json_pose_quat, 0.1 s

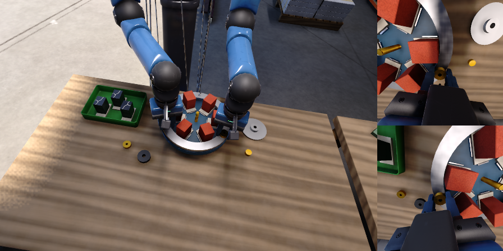R 459 -52 99, 0 -1 -100, -19 98 -1, 28. L 495 149 99, 0 0 -100, 37 93 0, 28. Base. Camera 838 -37 673, -54 9 -83, 4 100 8
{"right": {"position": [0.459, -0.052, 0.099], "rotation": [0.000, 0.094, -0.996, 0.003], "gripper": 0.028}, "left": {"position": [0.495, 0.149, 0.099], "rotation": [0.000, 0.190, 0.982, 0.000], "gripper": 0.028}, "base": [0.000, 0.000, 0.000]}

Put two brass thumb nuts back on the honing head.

{"right": {"position": [0.459, -0.052, 0.095], "rotation": [0.001, -0.064, -0.998, 0.003], "gripper": 0.017}, "left": {"position": [0.495, 0.148, 0.096], "rotation": [0.001, 0.339, 0.941, 0.000], "gripper": 0.018}}
